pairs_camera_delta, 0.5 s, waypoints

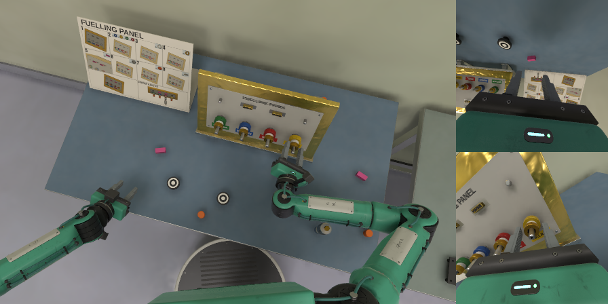R 221 -11 1184, 25 -81 53, 87 43 25, 44. L -335 119 1173, 30 -44 85, -90 -41 10, 44. Base. Camera 1324, 0 -26 -97

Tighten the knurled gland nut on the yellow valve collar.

R: position x=-1 y=+0 z=+0 rotation rx=-15.2 ry=+48.2 rz=-31.8 | L: position x=+0 y=+0 z=+0 rotation rx=+0.0 ry=+0.0 rz=+0.0 | base forward=+0 left=+0 turn_left=+0.0
